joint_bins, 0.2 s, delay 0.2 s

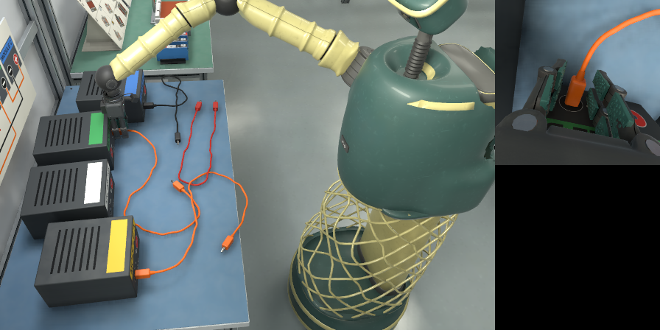R joints 116 30 31 69 -48 -61 16, 925 -370 908, 1 0 -100, 0 100 0, 42. Torso joints 630. Camera 712 899 1978, -15 -68 -72, -98 19 2

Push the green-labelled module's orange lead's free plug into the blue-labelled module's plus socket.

139 129 125 138 129 126 134 96 128
